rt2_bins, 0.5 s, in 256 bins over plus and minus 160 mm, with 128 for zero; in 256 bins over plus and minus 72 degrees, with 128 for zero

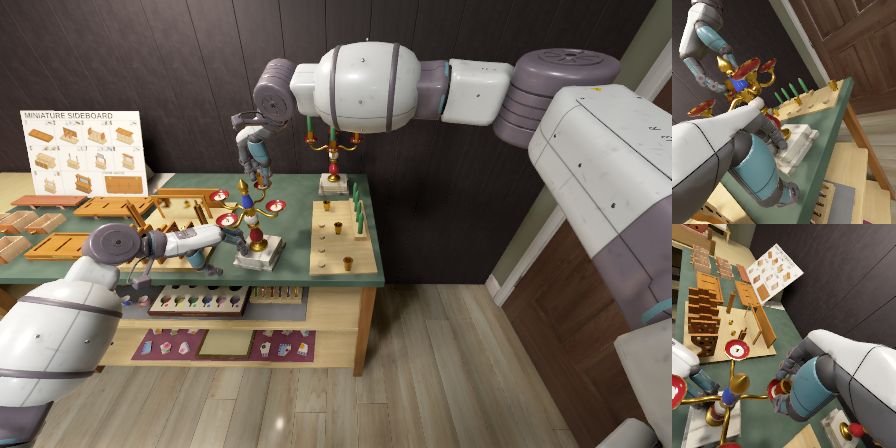R 854 -98 227, 0 -1 -100, 94 35 0, 23, tips 21 36 153, 34 80 155, 9 80 155. L 770 40 42, 13 -34 -93, -30 88 -36, 61, tips 22 -17 153, 30 -99 155, 6 -99 154. Base. Head -24 40. Camera 218 -35 558, 71 -32 -63, -41 -91 0

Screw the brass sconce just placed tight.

0 129 127 128 128 128 195 206 128 128 128 128 128 128 128 128 128 128 128 128 128 128 128 156 128 128 128 128 128 128 128 128 128 128 128 128 128 128
